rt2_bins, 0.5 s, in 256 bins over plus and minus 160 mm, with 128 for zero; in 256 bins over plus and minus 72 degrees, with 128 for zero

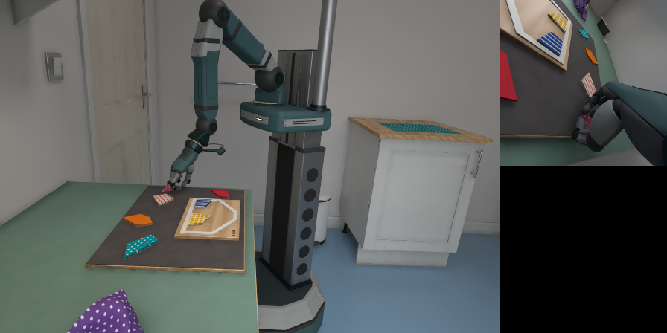R 466 123 15, 10 -17 -98, 85 52 0, 6, tips 17 32 106, 18 62 108, 6 44 74. Base. Camera 788 1168 434, -47 -83 -29, -88 48 5

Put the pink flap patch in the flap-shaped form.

0 129 126 147 141 130 110 158 126 112 135 127 145 134 128 128 128 128 128 128
